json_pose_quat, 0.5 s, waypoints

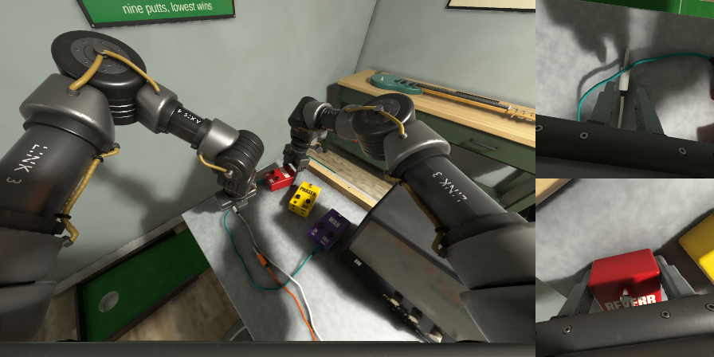R 653 -89 21, -9 18 -98, -90 -43 0, 74. L 482 110 53, 29 18 -94, 53 -85 0, 26. Base. Camera 129 1 549, 69 0 -72, 0 -100 0
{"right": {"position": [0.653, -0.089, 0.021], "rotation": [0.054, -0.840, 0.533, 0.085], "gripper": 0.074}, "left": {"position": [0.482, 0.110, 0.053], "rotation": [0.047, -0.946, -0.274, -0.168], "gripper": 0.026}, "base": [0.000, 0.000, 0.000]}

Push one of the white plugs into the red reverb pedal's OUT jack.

{"right": {"position": [0.654, -0.090, 0.018], "rotation": [0.055, -0.839, 0.534, 0.090], "gripper": 0.064}, "left": {"position": [0.483, 0.109, 0.020], "rotation": [0.059, -0.929, -0.328, -0.162]}}
